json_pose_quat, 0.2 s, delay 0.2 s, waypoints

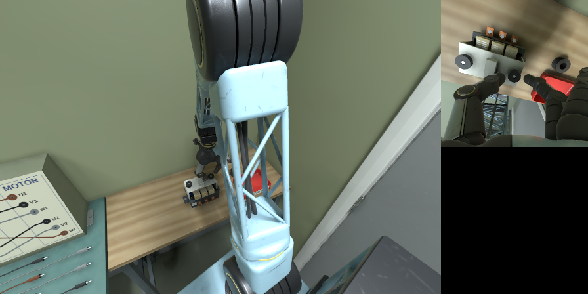R 499 -151 979, 1 -2 -100, 7 -100 2, 37, tips 0 -31 175, 30 124 157, 0 29 178, -30 125 157. Camera 8 154 1647, 61 -44 -66, -59 -81 0
{"arm": {"position": [0.499, -0.151, 0.979], "rotation": [0.011, 0.999, 0.037, 0.003], "gripper": 0.037, "thumb": [0.000, -0.031, 0.175], "index": [0.030, 0.124, 0.157], "middle": [0.000, 0.029, 0.178], "ring": [-0.030, 0.125, 0.157]}}

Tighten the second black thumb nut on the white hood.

{"arm": {"position": [0.499, -0.152, 0.976], "rotation": [0.012, 0.920, 0.391, 0.004], "thumb": [0.000, -0.031, 0.176], "ring": [-0.030, 0.124, 0.158]}}
